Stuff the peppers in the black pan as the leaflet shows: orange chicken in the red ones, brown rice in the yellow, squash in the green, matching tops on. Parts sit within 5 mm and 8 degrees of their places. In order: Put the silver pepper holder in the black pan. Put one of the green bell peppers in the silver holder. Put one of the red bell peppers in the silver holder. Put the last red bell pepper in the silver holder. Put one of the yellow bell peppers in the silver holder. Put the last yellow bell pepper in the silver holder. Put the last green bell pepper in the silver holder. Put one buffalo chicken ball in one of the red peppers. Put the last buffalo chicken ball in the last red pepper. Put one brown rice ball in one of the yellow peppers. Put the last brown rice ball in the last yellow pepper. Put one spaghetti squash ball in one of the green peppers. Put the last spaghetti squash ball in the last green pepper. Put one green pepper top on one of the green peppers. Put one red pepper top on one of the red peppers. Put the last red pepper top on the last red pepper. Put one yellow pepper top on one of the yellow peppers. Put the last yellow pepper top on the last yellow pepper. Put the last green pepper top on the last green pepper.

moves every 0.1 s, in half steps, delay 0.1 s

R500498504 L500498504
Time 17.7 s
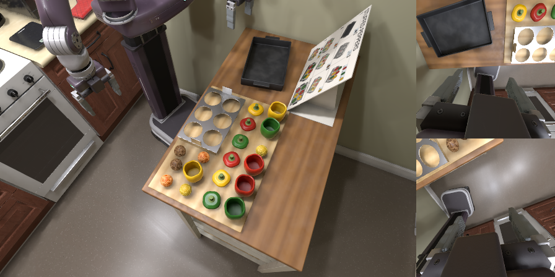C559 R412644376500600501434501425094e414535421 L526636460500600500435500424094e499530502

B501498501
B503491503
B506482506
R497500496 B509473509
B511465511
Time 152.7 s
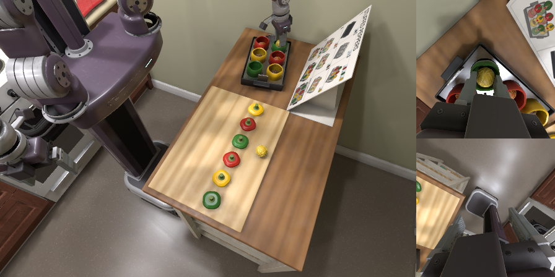C559 R399633310500600500403500475094e397522353 L579690496520598505525500403037e514595471

hold
L498498499500500500510
L498498499500500500509
hold
hold
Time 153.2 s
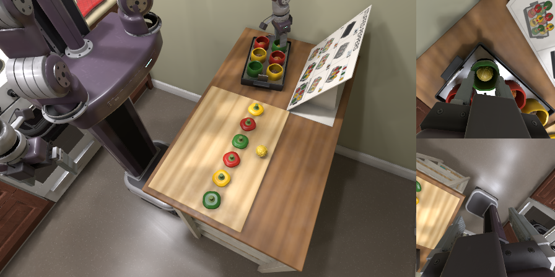C559 R399633310500600500403500475094e397522353 L579690496520598505525500403046e514595471

L496496498
L496484495
L494472486
L487462457
L479460425499502502500
L471466401500504504500
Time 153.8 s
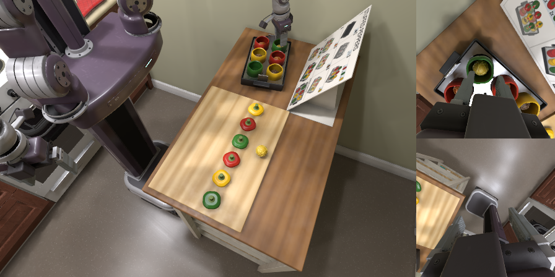C559 R399633310500600500403500475094e397522353 L577685490520598505525500403046e515588469

L469474391499504506500
L468484386499504506500
L468488386497504505508
L467492387497504505500
L467492387498504508500
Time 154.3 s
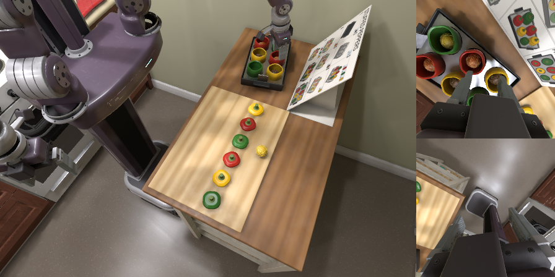C559 R399633310500600500403500475094e397522353 L570680462517598504522500402054e515573454

L465494386498504508500
L468496386499504506500
L468498386497504505500
L468498386497504505500
L468498386497504505500
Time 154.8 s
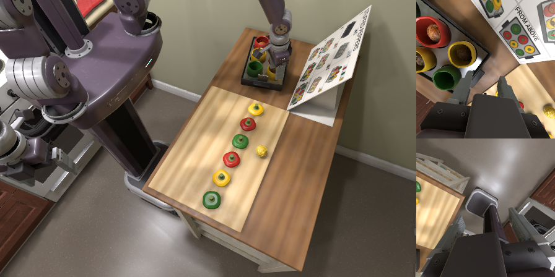C559 R399633310500600500403500475094e397522353 L562679433512599503518501402054e514568437

L468498386499506506500
L467500387499506506500
L468500386497504505500
L467502387497504505500
L468504386497504505500
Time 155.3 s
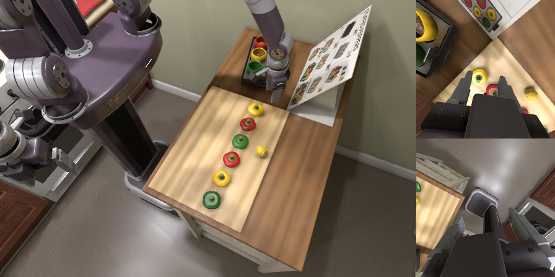C559 R399633309500600500403500475094e397522353 L555680403507600502515501401054e510568418

L467506387497504505500
L468506386497504505500
L467510387496504507500
L468516390497504505500
L471524396497504505500
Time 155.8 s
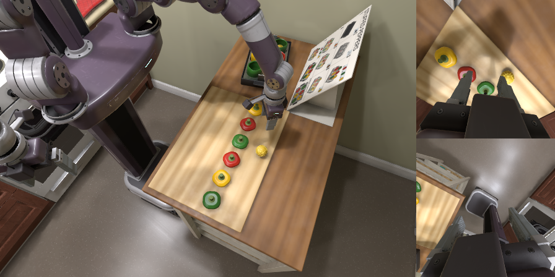C559 R399633309500600500403500475094e397522353 L547682374502600501511501401054e505575402

L474532407498504504500
L482534436
L488530467
L495518488
hold
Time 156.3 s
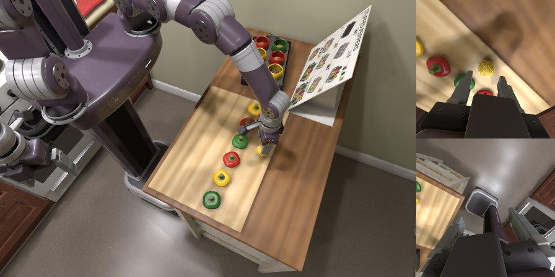C559 R399633309500600500403500475094e397522353 L542689357500600501509501400054e501588391

hold
hold
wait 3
L500498504
hold
hold
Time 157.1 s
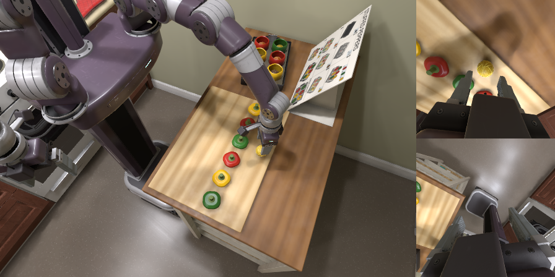C559 R399633309500600500403500475094e397522353 L543690357500600500509500400054e501589391

hold
L499506502
L501516503
L500530504
L500540504
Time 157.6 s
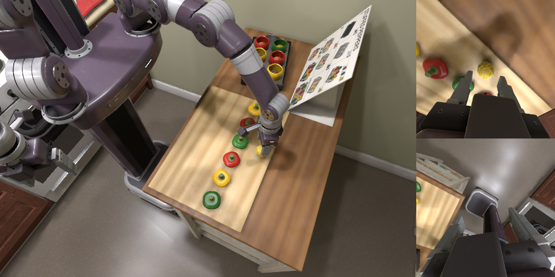C559 R399633309500600500403500475094e397522353 L543692357500600500509500400054e501591391

L499536502
L499524502500500500480
L499510502
L499504502
hold
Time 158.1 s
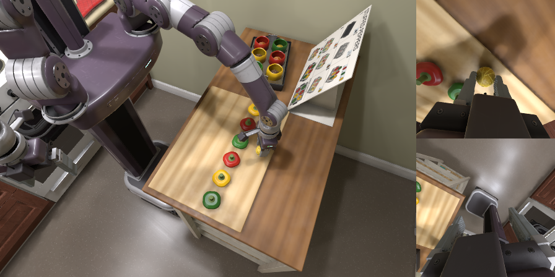C559 R399633309500600500403500475094e397522353 L543699357500600500509500400039e501598391

hold
L499502502500500500494
hold
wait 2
L498488504
L500470504
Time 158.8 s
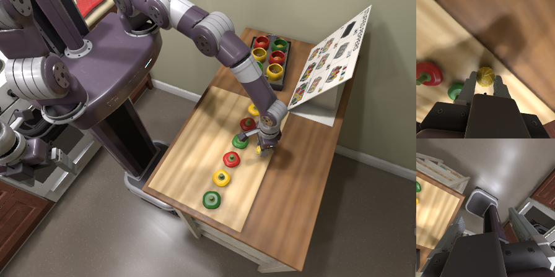C559 R399633309500600500403500475094e397522353 L543699357500600500509500400038e501599391

L501442514
L499422531
L500418556
L499428579
L502444594
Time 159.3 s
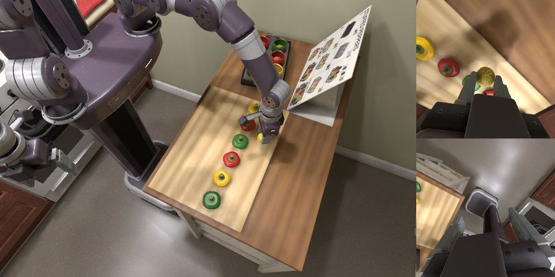C559 R399633309500600500403500475094e397522353 L543683365501600500509500400038e502582394

L503458601
L504472608
L503480610
L502486612
L501492614
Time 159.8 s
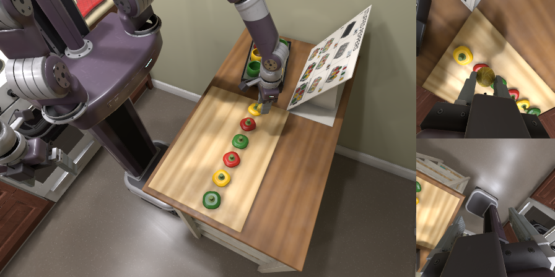C559 R399633309500600500403500475094e397522353 L544675392500600500509500400038e504565409

L502494612
L503498610
L502498612
L502500612
L502500612
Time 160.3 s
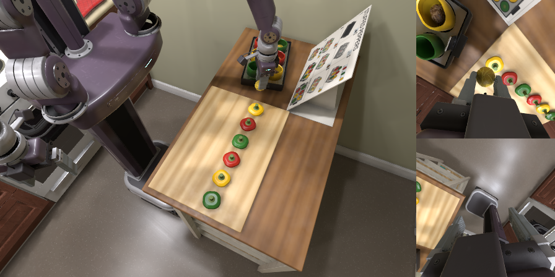C559 R399633310500600500403500475094e397522353 L545675420500600500509500400038e507560426

L502502612
L500504611
L501506609
L501510605
L500514593500500500500
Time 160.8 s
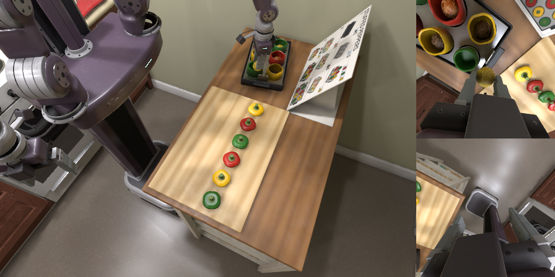C559 R399633310500600500403500475094e397522353 L546676448500600500509500400038e509560444

L501518566
L500518538
L501510516
hold
hold
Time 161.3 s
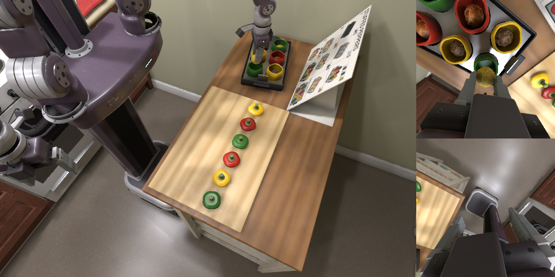C559 R399633310500600500403500475094e397522353 L546680460500600500509500400038e510564454

hold
L497498501
hold
hold
L496498498
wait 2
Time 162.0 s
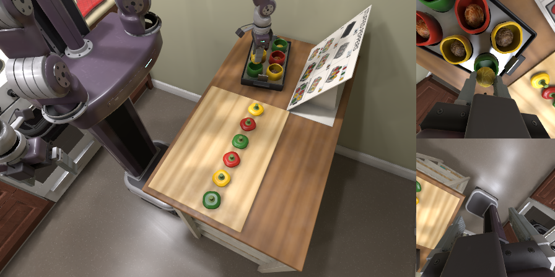C559 R399633310500600500403500475094e397522353 L546680460500600500509500400038e510564454

hold
L496510498
L496524498
L496536498
L498542499
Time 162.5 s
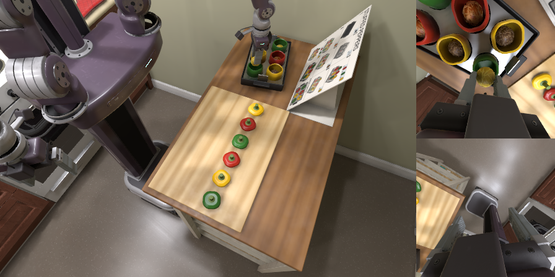C559 R399633310500600500403500475094e397522353 L546684460500600500509500400038e511566454

L498534499
L496522500
L497508501
hold
hold
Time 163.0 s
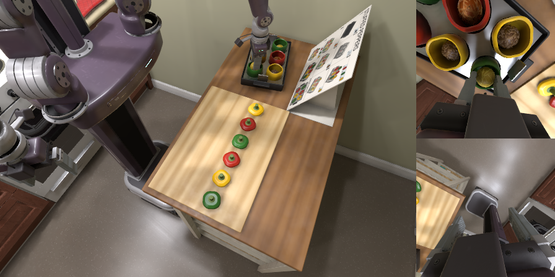C559 R399633310500600500403500475094e397522353 L546691460500600500509500400038e513572454

hold
hold
L498498499500500500510
L498498499500500500508
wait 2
L496496498
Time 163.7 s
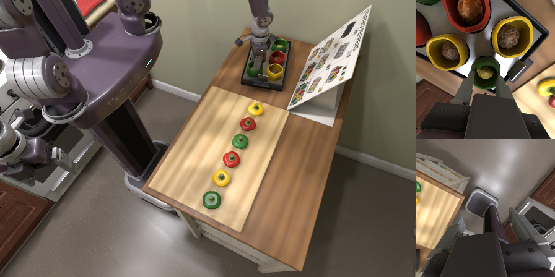C559 R399633310500600500403500475094e397522353 L546690460500600500509500400046e513572454

L496486495
L492476485
L481470454
L471472423499502497500
L464476402499506497500
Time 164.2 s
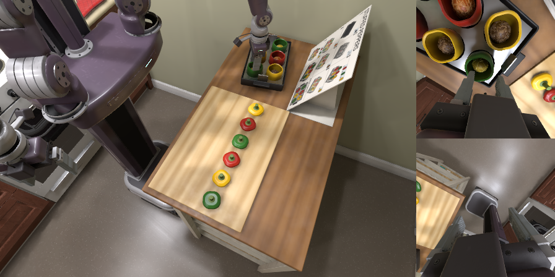C559 R399633310500600500403500475094e397522353 L543686454500600500509500400046e512568451

L461484394499508497500
L461488391500508496500
L461490391498508495484
L461492391497508496500
L460496393497508496500
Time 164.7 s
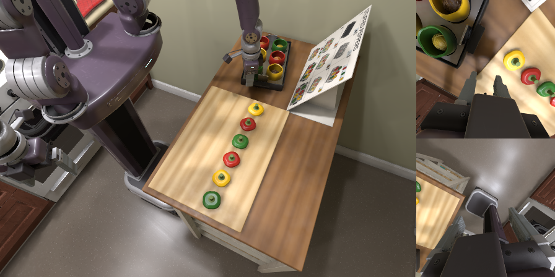C559 R399633310500600500403500475094e397522353 L534683426505600500502500400030e507561432

L461496391497508496500
L459496390498508495500
L459498390498508495500
L459498390497508496500
L461500391497508496500
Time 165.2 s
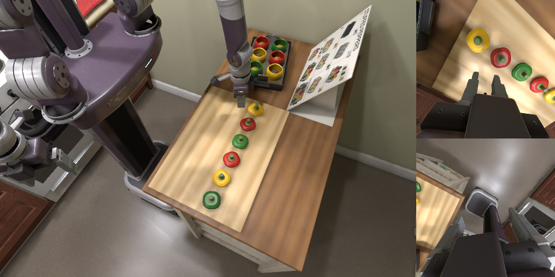C559 R399633309500600500403500475094e397522353 L524682398509600499495500400030e499560412

L461500391498510495500
Re500502500 L459500390498510495500e459510428
L459500390497508496500
L461500391497508496500
L461500394497508496500
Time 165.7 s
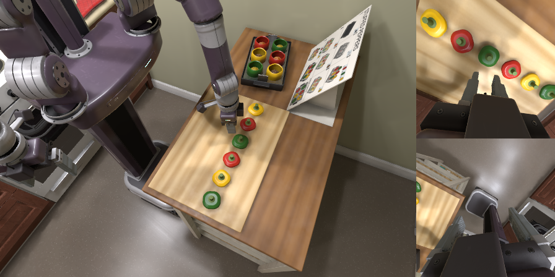C559 R399633309500600500403500475094e397522353 L515682369513599498488500401030e488562393

L460502393497508496500
L461502391498508495500
L461504391498508495500
L461504391497508496500
L461508394497510496500
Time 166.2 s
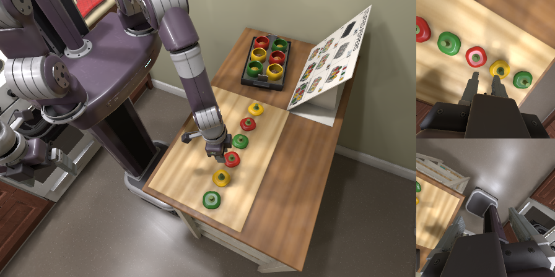C559 R399633309500600500403500475094e397522353 L505683341517599497481500402030e476569379

L461510394498510495500
L463516399497508496500
L467520408497506496500
L477524436
L486524463
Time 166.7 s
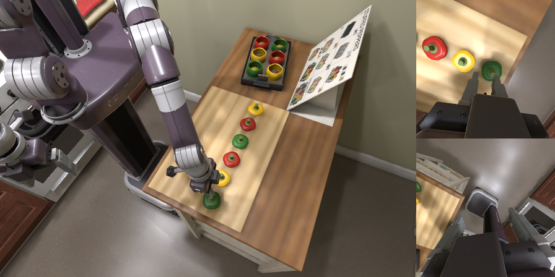C559 R399633309500600500403500475094e397522354 L496687315520598496475501403030e466586369

L494514486
hold
hold
hold
hold
hold
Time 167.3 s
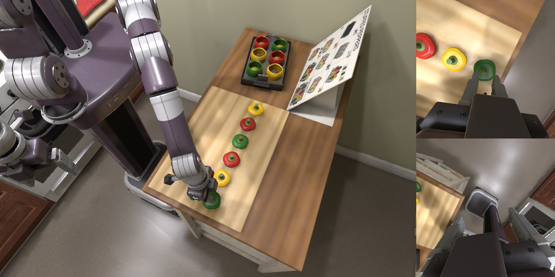C559 R399633309500600500403500475094e397522354 L495690311520598495474500403030e465592367

L501498503
L503498504
hold
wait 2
L498506504
L498516504
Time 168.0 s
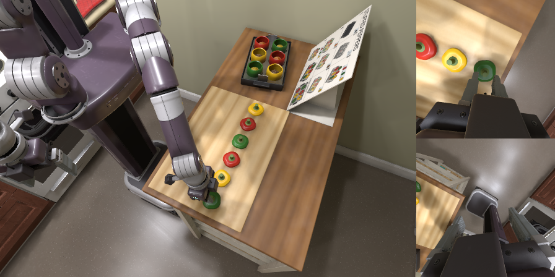C559 R399633309500600500403500475094e397522354 L495690312520598495474500403030e465592367

L500532504
L500540504
L499536502
L499524502498500499480
L499512502
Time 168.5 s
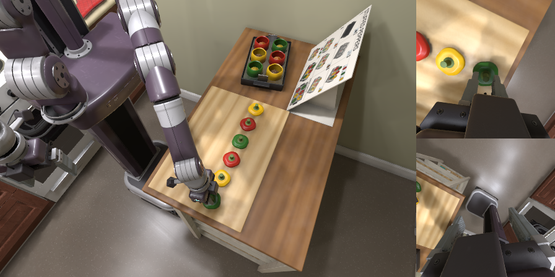C559 R399633309500600500403500475094e397522354 L495698312520598495474501403030e465600367

hold
hold
hold
hold
hold
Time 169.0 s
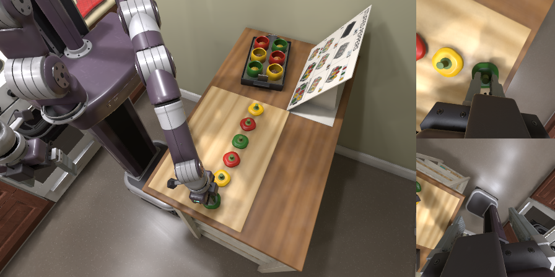C559 R399633309500600500403500475094e397522354 L495699312520598495474500403013e465602367

L499498502500500500497
L499498502500500500497
hold
hold
L500484504
L502466508
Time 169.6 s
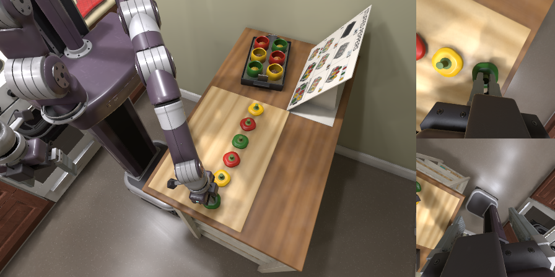C559 R399633309500600500403500475094e397522354 L495699311520598495474500403012e465602367

L510440524
L520426547500498500500
L531428573500494500500
L542440592502492501500
L546454601502490501500
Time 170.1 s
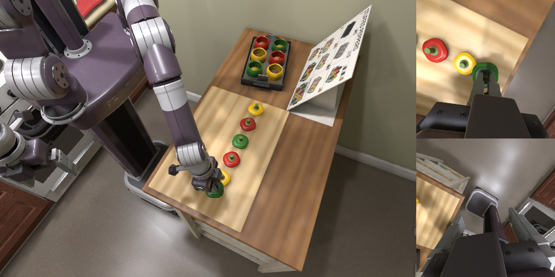C559 R399633309500600500403500475094e397522354 L499686320521598494476499403012e468582370

L549464605502490501500
L548474609502490501500
L548478609503490499500
L548482609503488499500
L548484609502488501500
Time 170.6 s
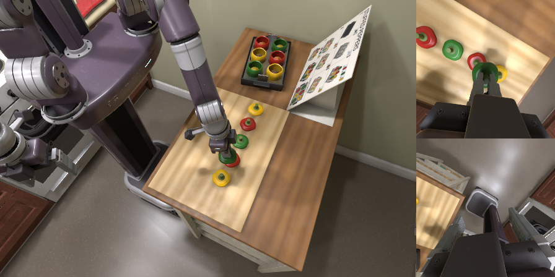C559 R399633309500600500403500475094e397522353 L511677347521598496484499401012e477565383

L549488612502490501500
L549492612501490498500
L550494610501490498500
L550494610503490499500
L550494610502490501500
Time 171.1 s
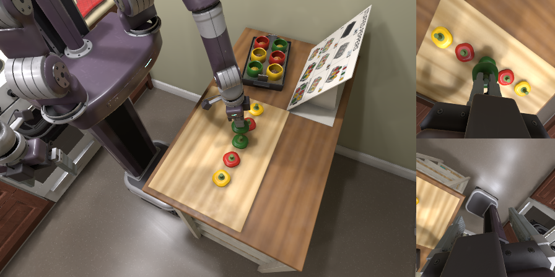C559 R399633309500600500403500475094e397522353 L523675374521598498493499400012e487558398

L550496610500488500500
L550498610501488498500
L550498610503490499500
L550498610503490499500
L552498611501490498500
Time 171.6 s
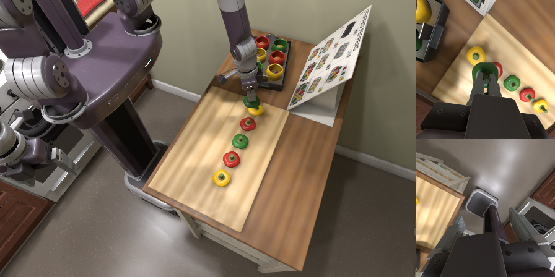C559 R399633309500600500403500475094e397522353 L536674402521598500502499400012e497556415

L550498610500490500500
L550498610502490501500
L552498611503490499500
L553498610501490498500
L551498609501490498500
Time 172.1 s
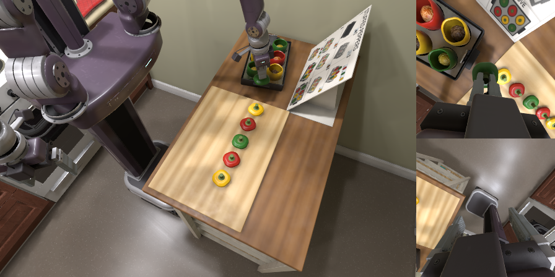C559 R399633310500600500403500475094e397522353 L549674430520598502510500401012e506556433

L550498610501490498500
L549498612501490498500
L548498609500490500500
L548500609502490501500
L548502609503490499500
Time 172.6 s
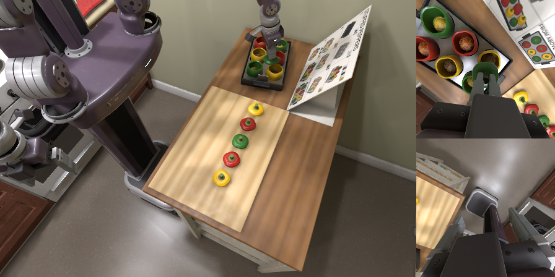C559 R399633310500600500403500475094e397522353 L562674458520598503519499402012e510562451

L550502610501488498500
L548502609501490498500
L547504604501492498500
L542504597501494498500
L530506572
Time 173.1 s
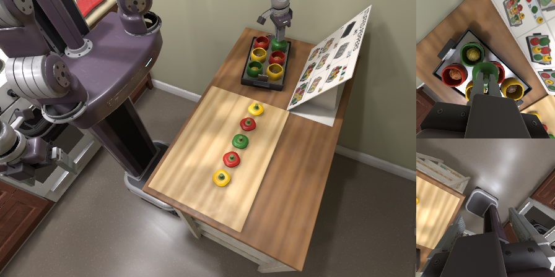C559 R399633310500600500403500475094e397522353 L574676486519598505527499404012e513575466

L519506546
L509504521
hold
hold
hold
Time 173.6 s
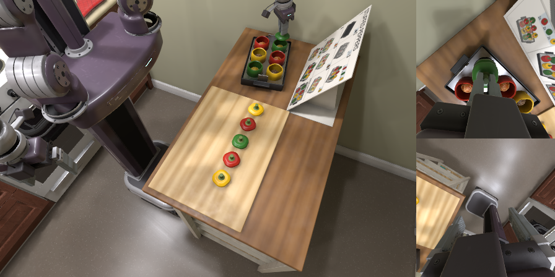C559 R399633310500600500403500475094e397522353 L579677497519598505529499404012e513585471

L498498499501500498500
hold
L498502499
L498512499
L496526498
